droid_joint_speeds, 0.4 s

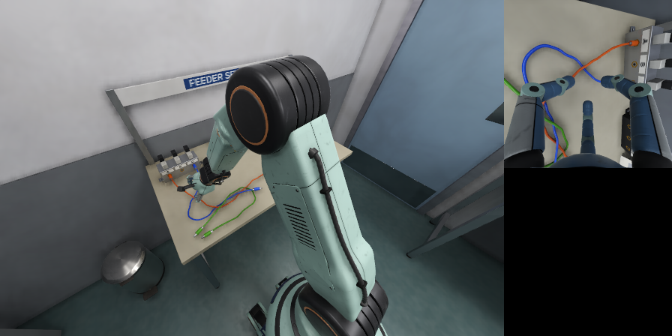R joints -5 22 120 105 10 -65, 534 94 101, 53 22 -82, 75 -57 33, 46, tips 0 -31 147, 27 16 147, -27 15 147. Torso joints 279. Base. Camera 38 163 682, 57 -41 -71, -58 -81 0

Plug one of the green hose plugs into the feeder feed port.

[0.10, -0.05, 0.14, -0.87, 0.45, 0.17, 0.67, 0.000, 0.000, 0.000, 0.000, 0.000, 0.000, 0.000, 0.000, 0.000, 0.000, 0.000, 0.000, 0.000]
